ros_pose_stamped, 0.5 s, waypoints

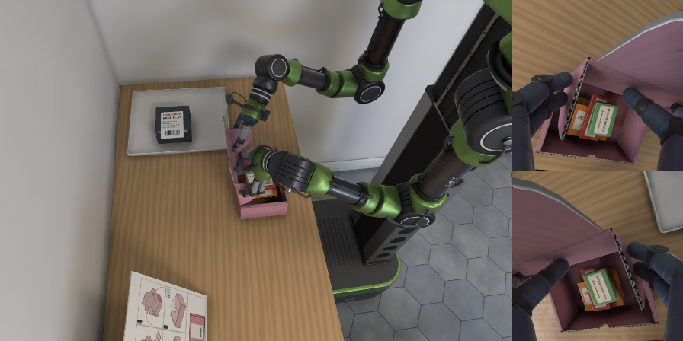R 510 -87 192, 42 16 -89, -23 -93 -27, 62, tips 0 -39 145, 12 38 147, -12 44 147. L 511 55 192, 42 -15 -89, 23 -94 27, 53, tips 0 35 145, 12 -33 146, -12 -38 147. Base. Camera 589 595 1123, -11 -52 -85, -99 14 4
right_pose: {position: {x: 0.5098, y: -0.0870, z: 0.1920}, orientation: {x: -0.962, y: 0.141, z: -0.202, w: 0.113}}
right_gripper: {position: 0.0623}
right_thumb: {thumb_x: 0.0000, thumb_y: -0.0386, thumb_z: 0.1452}
right_index: {index_x: 0.0115, index_y: 0.0377, index_z: 0.1465}
right_middle: {middle_x: -0.0115, middle_y: 0.0440, middle_z: 0.1465}
left_pose: {position: {x: 0.5108, y: 0.0555, z: 0.1918}, orientation: {x: 0.963, y: 0.142, z: 0.203, w: 0.110}}
left_gripper: {position: 0.0532}
left_thumb: {thumb_x: 0.0000, thumb_y: 0.0347, thumb_z: 0.1454}
left_index: {index_x: 0.0115, index_y: -0.0332, index_z: 0.1464}
left_middle: {middle_x: -0.0115, middle_y: -0.0380, middle_z: 0.1467}
base: {forward: 0.0000, left: 0.0000, turn_left: 0.000}

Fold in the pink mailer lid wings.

right_pose: {position: {x: 0.5101, y: -0.0848, z: 0.1917}, orientation: {x: -0.962, y: 0.142, z: -0.202, w: 0.115}}
right_gripper: {position: 0.0630}
right_thumb: {thumb_x: 0.0000, thumb_y: -0.0403, thumb_z: 0.1453}
right_index: {index_x: 0.0115, index_y: 0.0389, index_z: 0.1465}
right_middle: {middle_x: -0.0115, middle_y: 0.0383, middle_z: 0.1466}
left_pose: {position: {x: 0.5105, y: 0.0537, z: 0.1916}, orientation: {x: 0.963, y: 0.141, z: 0.202, w: 0.112}}
left_gripper: {position: 0.0649}
left_thumb: {thumb_x: 0.0000, thumb_y: 0.0413, thumb_z: 0.1452}
left_index: {index_x: 0.0115, index_y: -0.0393, index_z: 0.1467}
left_middle: {middle_x: -0.0115, middle_y: -0.0416, middle_z: 0.1460}
base: {forward: -0.0001, left: 0.0000, turn_left: 0.000}
